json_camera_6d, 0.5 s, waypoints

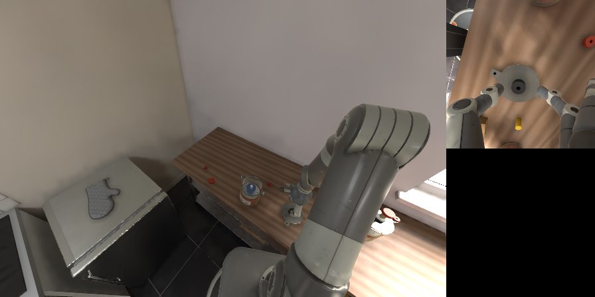R 380 315 824, 0 72 69, 23 -68 70, 67, tips 0 -46 176, 30 125 157, 0 44 178, -30 123 158. Base. Camera 883, 0 -72 -69
{"arm": {"position": [0.380, 0.315, 0.824], "rotation": [-0.974, -0.158, 0.162, 0.226, -0.676, 0.702], "gripper": 0.067, "thumb": [0.000, -0.046, 0.176], "index": [0.030, 0.125, 0.157], "middle": [0.000, 0.044, 0.178], "ring": [-0.030, 0.123, 0.158]}, "base": [0.000, 0.000, 0.000]}

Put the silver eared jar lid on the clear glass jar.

{"arm": {"position": [0.401, 0.340, 0.836], "rotation": [-0.978, -0.147, 0.150, 0.210, -0.680, 0.703], "gripper": 0.068, "thumb": [0.000, -0.047, 0.175], "index": [0.030, 0.124, 0.157], "middle": [0.000, 0.044, 0.178], "ring": [-0.030, 0.126, 0.156]}, "base": [0.000, 0.000, 0.000]}
